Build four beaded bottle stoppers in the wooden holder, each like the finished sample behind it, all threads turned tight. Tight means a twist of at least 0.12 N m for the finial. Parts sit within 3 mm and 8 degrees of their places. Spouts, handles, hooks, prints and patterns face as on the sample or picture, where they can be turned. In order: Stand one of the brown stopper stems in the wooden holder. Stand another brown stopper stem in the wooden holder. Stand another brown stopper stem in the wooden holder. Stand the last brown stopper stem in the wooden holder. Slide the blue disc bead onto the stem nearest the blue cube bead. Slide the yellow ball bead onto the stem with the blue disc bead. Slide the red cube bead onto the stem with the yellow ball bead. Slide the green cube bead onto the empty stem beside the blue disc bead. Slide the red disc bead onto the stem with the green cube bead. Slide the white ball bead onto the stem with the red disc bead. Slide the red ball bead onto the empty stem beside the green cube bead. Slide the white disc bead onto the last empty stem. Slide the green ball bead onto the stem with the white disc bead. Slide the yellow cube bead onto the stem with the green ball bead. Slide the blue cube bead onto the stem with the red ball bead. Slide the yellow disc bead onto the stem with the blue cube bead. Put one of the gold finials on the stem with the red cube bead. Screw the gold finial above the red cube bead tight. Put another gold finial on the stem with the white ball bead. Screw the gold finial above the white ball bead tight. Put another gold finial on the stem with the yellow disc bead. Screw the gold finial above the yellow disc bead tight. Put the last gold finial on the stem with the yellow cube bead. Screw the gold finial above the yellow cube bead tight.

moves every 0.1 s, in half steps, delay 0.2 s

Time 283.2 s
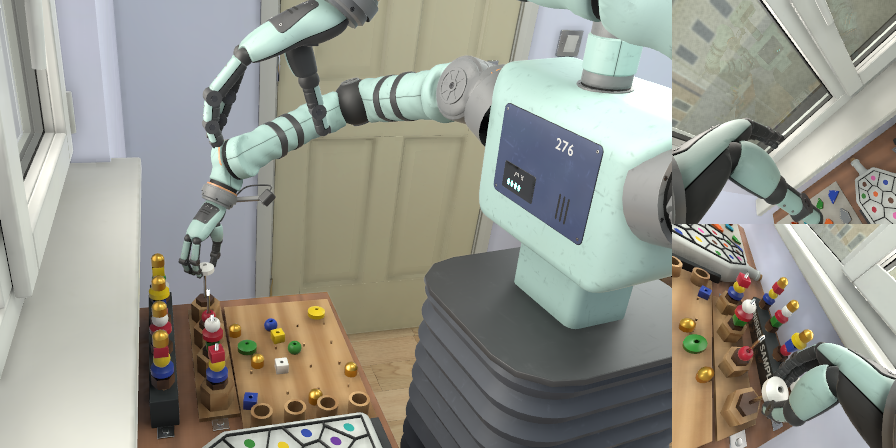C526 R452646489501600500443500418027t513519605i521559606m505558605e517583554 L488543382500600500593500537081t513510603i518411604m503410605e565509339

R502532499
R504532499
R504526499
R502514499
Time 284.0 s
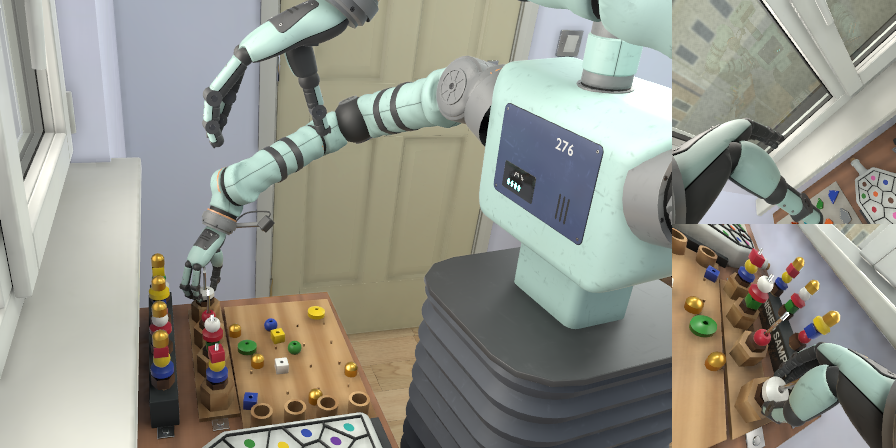C526 R451658489501600500443500418027t513519605i520559606m505558605e518591551 L488543382500600500593500537081t513510603i518411604m503410605e565509339

Rt501510498
Rt500505499i499497499m500498499
Rt500501500i500501500m500500501
Rt500499500m500501500
Rt500499500i500502500m500502500
Rt500498500i500502500m500502500
Rt500497500i500503500m500503500
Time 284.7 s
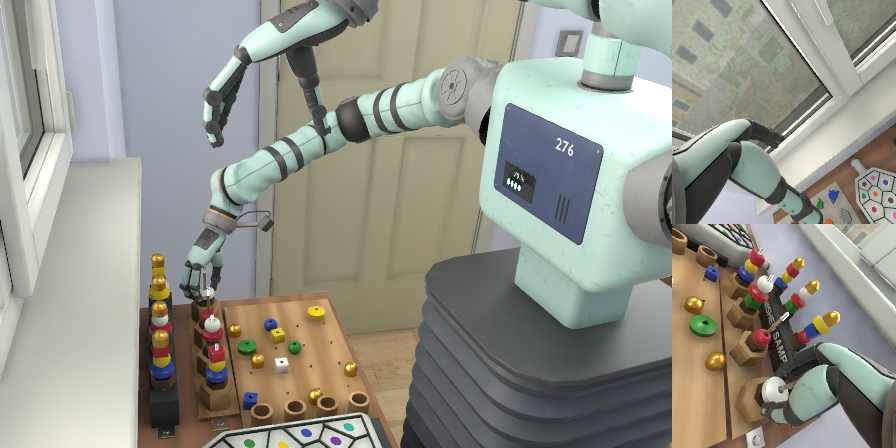C526 R451658489501600500443500418030t513518605i520560606m505560606e518591551 L488543382500600500593500537081t513510603i518411604m503410605e565509339

Rt500493500i500507500m500507500
Rt500495500i500506500
Ri500504500
hold
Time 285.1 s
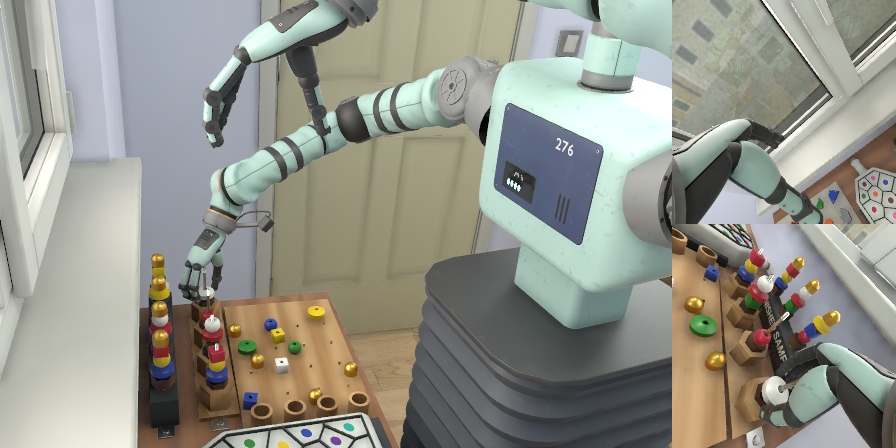C526 R451658489501600500443500418039t513513605i520565606m505565605e518591551 L488543382500600500593500537081t513510603i518411604m503410605e565509339

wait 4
R504490499
R504476499
R512466492500504500500
R529462484500510500500
